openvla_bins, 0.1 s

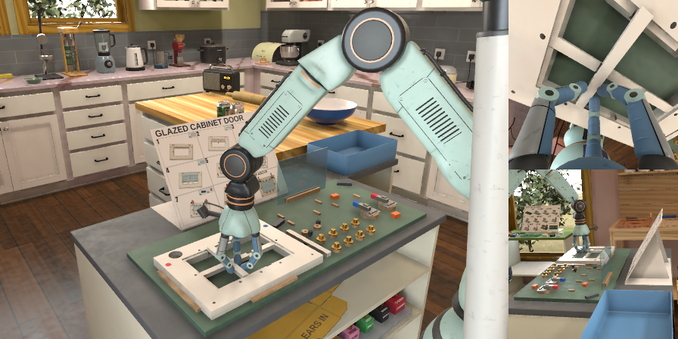R -38 217 961, -5 94 34, 77 -18 61, 15, tips 0 -19 146, 11 9 144, -11 8 145. Base. Camera 586, 0 -94 -35

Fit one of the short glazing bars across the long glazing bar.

128 129 128 128 128 128 1 128 128 128 128 128 128 128 128 128 128 128 128
